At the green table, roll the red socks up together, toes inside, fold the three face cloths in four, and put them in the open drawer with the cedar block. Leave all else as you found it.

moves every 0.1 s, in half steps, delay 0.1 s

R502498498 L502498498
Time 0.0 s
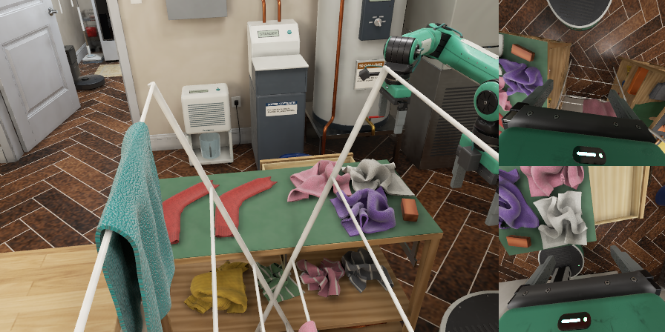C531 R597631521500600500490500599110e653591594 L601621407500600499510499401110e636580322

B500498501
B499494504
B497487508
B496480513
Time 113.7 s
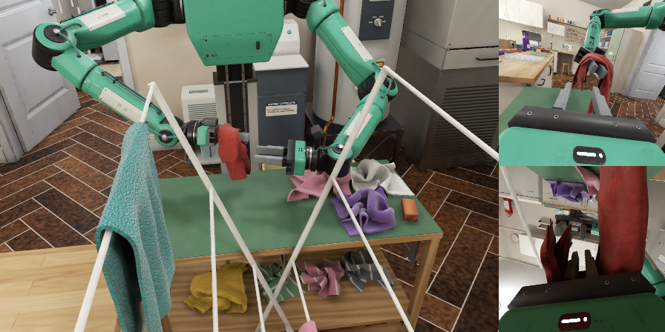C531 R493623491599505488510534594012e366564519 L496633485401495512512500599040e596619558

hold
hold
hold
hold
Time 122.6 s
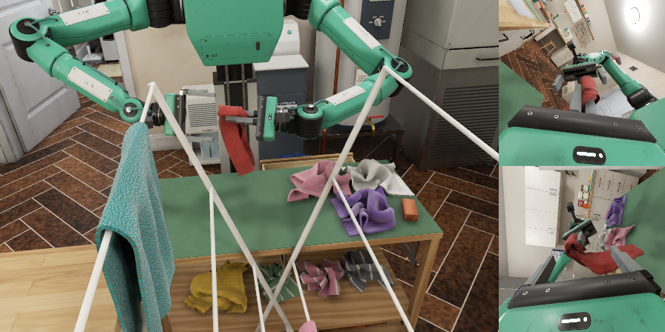C531 R470610498599505488491594467110e341565542 L478610497401494512512424563003e603605551

hold
R504498503
hold
hold
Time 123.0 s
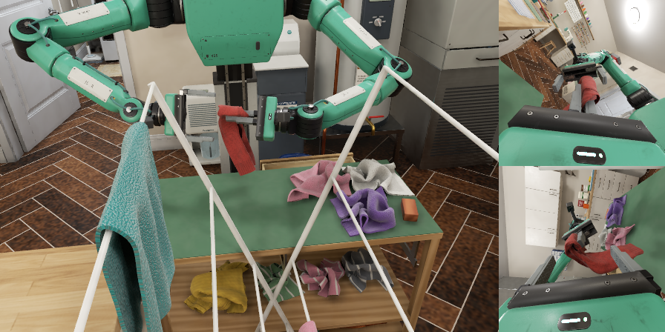C531 R470610498599505488491594467110e341565542 L478610497401494512512424563003e603605551

hold
hold
R522500501
R543502499
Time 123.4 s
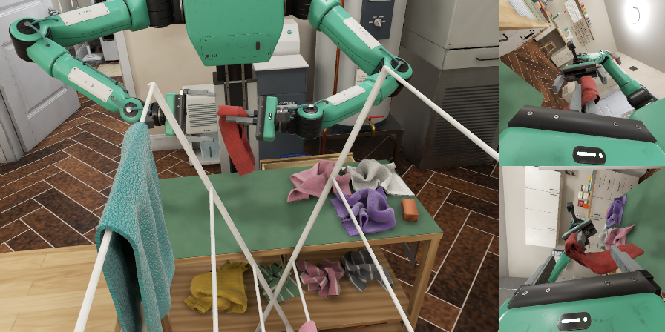C531 R472610498599505488491594467110e342565541 L478610497401494512512424563003e603605551

R552502496
R550502496
R550500496
R550500496
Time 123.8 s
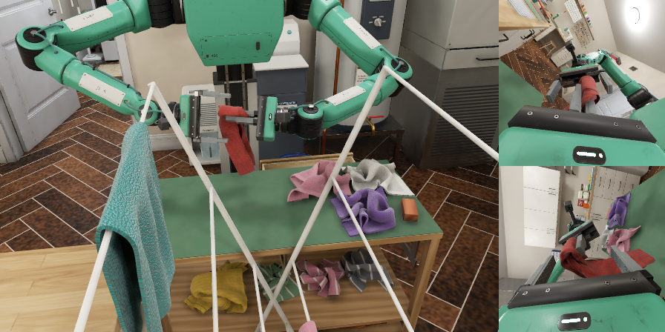C531 R483611496599505488491594467110e348571534 L478610497401494512512424563003e603605551

R550500496
R546502497496500501500
R529500500479500502500
R510498502462498504495
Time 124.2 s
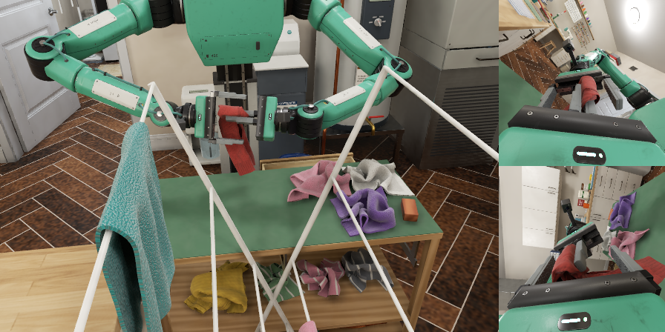C531 R492611495599505488491592461110e354577530 L478610497401494512512424563003e603605551

R500498502456498505500
R498498502456498505500
R500498502456496505500
R502498502454496507496
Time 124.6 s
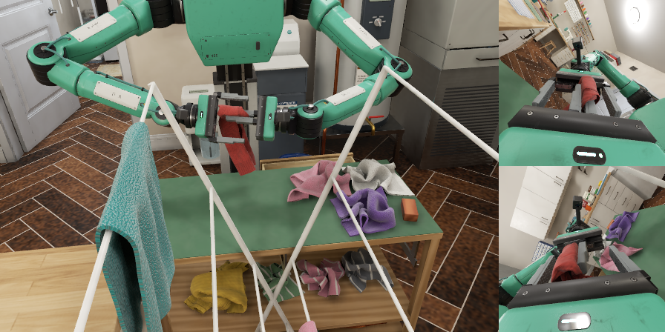C531 R492611495599505488488573433105e353579532 L478610497401494512512424563003e603605551

R502498502454498505500
R501498504454498505500
R500498502454498505500
R500498502454496505495
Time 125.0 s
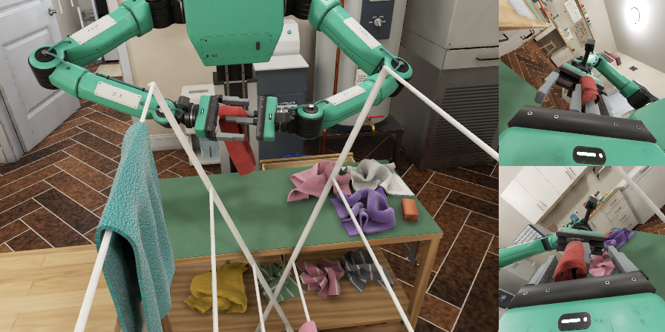C531 R492611495599505488487545411101e353583533 L478610497401494512512424563003e603605551

R502500502456496505500
R502498502456498505500
R502498502456498505500
R500498502456498507496
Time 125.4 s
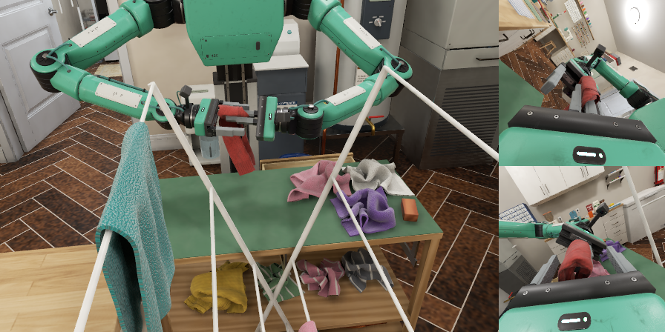C531 R492612495599505488487512402096e353586535 L478610497401494512512424563003e603605551

R502498502454498507500
R502498502454498505500
R502498502454496505500
R500498502456496505495
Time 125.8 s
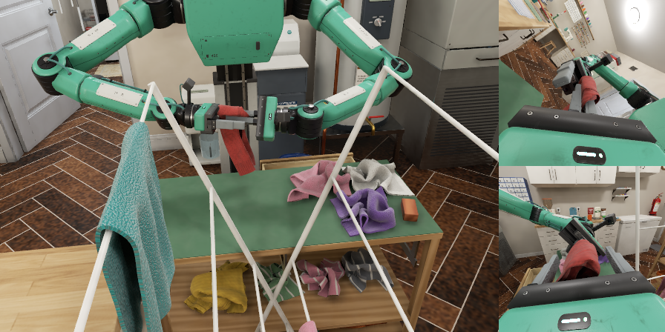C531 R492611495599505488489477403092e353588536 L478610497401494512512424563003e603605551

R500498502456498505500
R500498502456498505500
R502496502454498505500
R502498502458498506500
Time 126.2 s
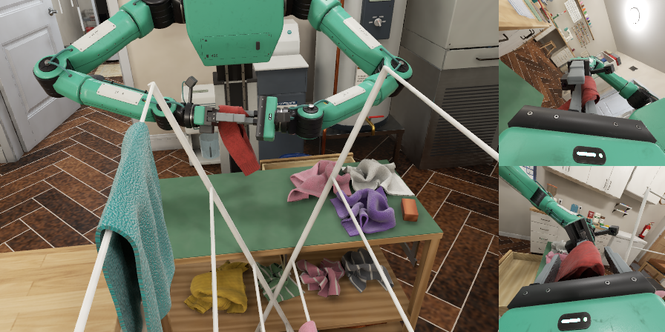C531 R492611495599505488492445417087e353591537 L478610497401494512512424563003e603605551

R502498502475498503500
R500500502492500500497
R500498502498500500497
hold
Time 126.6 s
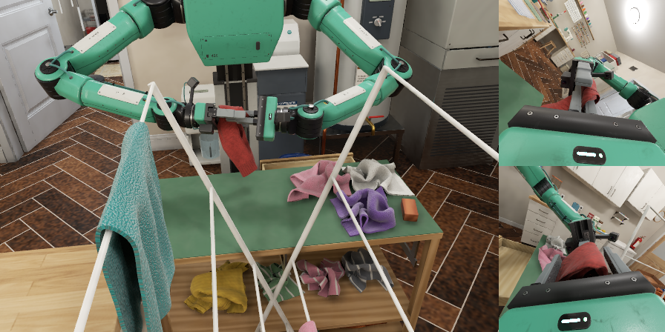C531 R492611495599505488494436424084e353592538 L478610497401494512512424563003e603605551

R502498502
hold
hold
hold
hold
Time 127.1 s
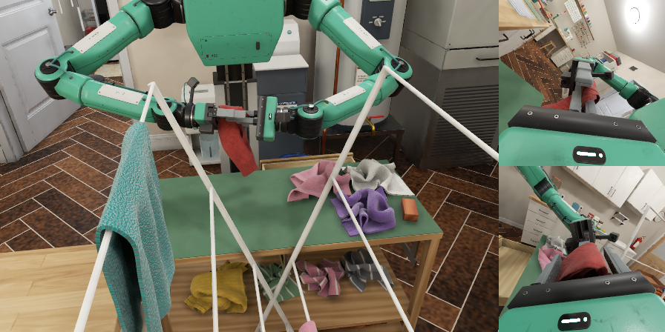C531 R492611495599505488494436424084e353592538 L478610497401494512512424563003e603605551

hold
hold
R500498502481500502500
R500498502462498504496
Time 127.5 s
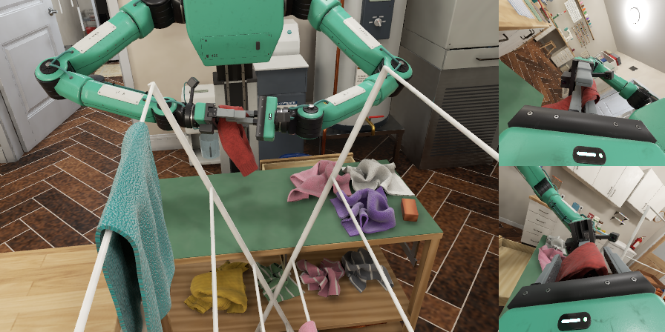C531 R492611495599505488494432427084e353593538 L478610497401494512512424563003e603605551

R499498504454496507500
R502498502454498507500
R502498502454498505500e504508501
R502498502456496505495
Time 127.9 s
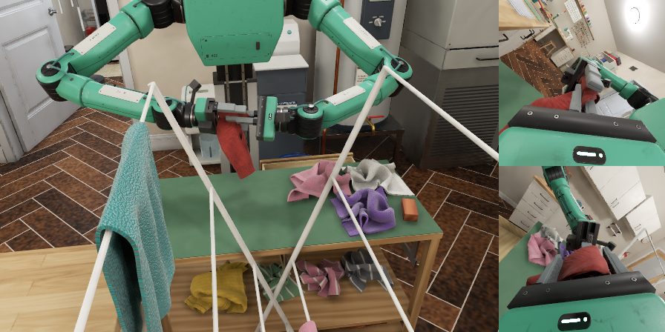C531 R492611495599505488499411455080e353594539 L478610497401494512512424563003e603605551

R500498502456498505500
R500498502454498505497
R502498502454498505500
R502498502454498505497
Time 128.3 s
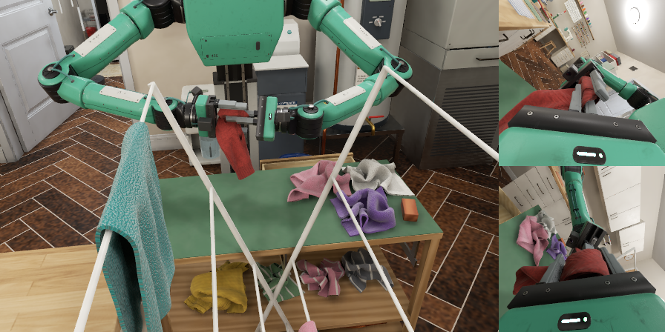C531 R492611495599505488503401488072e353597541 L478610497401494512512424563003e603605551

R502498502456496507500
R502498502456496507497
R500498502454498505500
R499498504454498505500
